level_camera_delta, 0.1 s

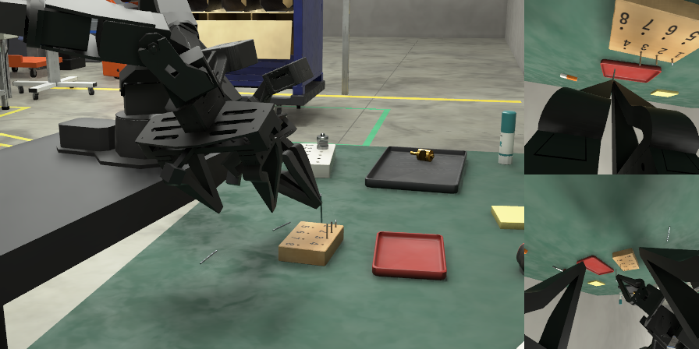R -22 227 745, 39 85 35, -84 17 51, 66. L 60 259 856, 70 67 -25, 37 -4 93, 1. Camera 1162, 0 26 97, 100 1 0

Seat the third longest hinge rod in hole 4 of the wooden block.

R500500500500500500500 L500511504501502504499
